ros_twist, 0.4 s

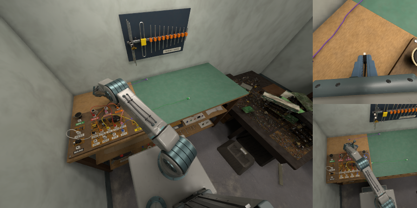R 740 206 41, 41 -46 -79, -74 -67 1, 8. Base. Camera -6 122 745, 58 -23 -78, -37 -93 0

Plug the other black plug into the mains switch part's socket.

twist: {linear: {x: 0.000, y: 0.001, z: 0.025}, angular: {x: 0.00, y: 0.00, z: 0.00}}
gripper: {position: 0.000}
cmd_vel: {linear: {x: 0.000, y: 0.000}, angular: {z: 0.000}}
